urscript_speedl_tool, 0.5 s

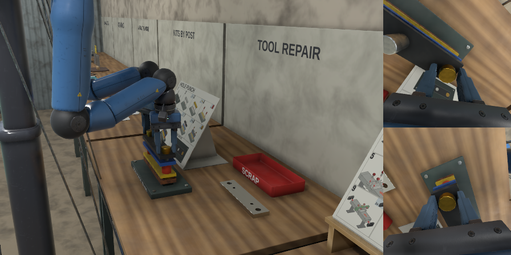R -85 422 1139, 0 100 0, -98 0 -18, 40. L -152 421 1317, 0 100 0, -72 0 69, 40. Base. Camera 569, 0 29 96, 100 0 0

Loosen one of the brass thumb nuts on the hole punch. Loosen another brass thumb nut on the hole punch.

speedl(in_tool([0.000, 0.000, 0.001, 0.00, 0.00, 2.09]), a=5) # right
rq_move(145) # right
speedl(in_tool([0.000, 0.000, 0.001, 0.00, -0.01, 2.09]), a=5) # left
rq_move(145) # left
set_base([0.000, 0.000, 0.000])
